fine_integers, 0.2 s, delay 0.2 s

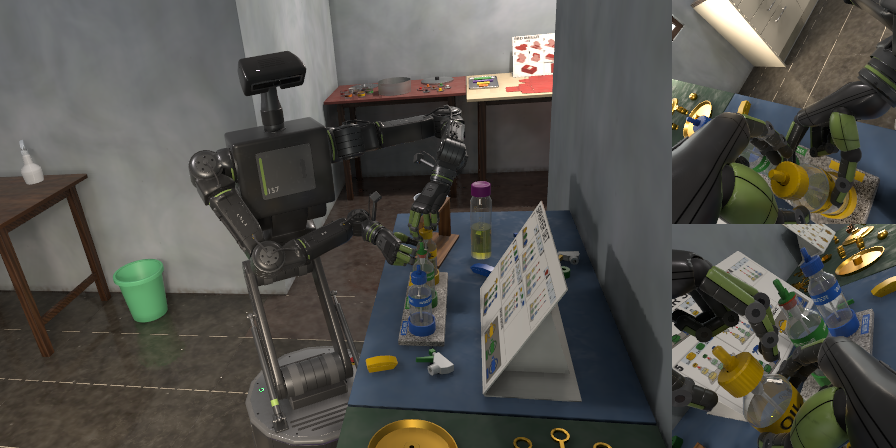R 380 294 910, 42 84 -34, 90 -45 1, 47, tips 15 13 125, 24 76 125, 6 76 125, -10 43 56, -22 42 51. L 380 303 972, -1 2 -100, -39 92 2, 50, tips 15 -14 124, 24 -79 125, 7 -80 126, -10 -41 66, -21 -39 59. Base. Camera 1625 -309 1642, -88 25 -41, 33 94 -11
38038,29435,91049,-18465,-11539,-13006,4740,1492,1334,12465,2419,7556,12547,647,7592,12536,-1045,4274,5587,-2195,4184,5105,38011,30266,97222,6180,-30751,-320,5022,1536,-1432,12420,2351,-7927,12526,659,-7981,12558,-1002,-4069,6569,-2098,-3936,5946,0,0,0

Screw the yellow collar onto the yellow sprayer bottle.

38034,29440,91054,-18460,-11520,-13010,3221,1668,3827,11974,2231,6265,12300,612,6400,12242,-1068,4308,5571,-2129,4104,5127,38058,30200,97367,14107,-28131,-205,5022,1532,-1463,12417,2353,-7932,12524,659,-7997,12562,-1006,-4070,6580,-2087,-3947,5905,7,-2,0
